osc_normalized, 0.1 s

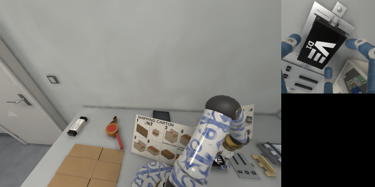R 221 -402 901, 1 0 -100, 98 -17 0, 86, tips 0 -63 146, 39 23 147, -39 23 147. Base. Camera 27 140 1631, 80 -10 -60, -13 -99 0

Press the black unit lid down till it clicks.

[-0.012, 0.004, 0.040, 0.000, 0.000, 0.000, -0.21, 0.000, 0.000, 0.000, 0.000, 0.000, 0.000, 0.000, 0.000, 0.000, 0.000, 0.000, 0.000]
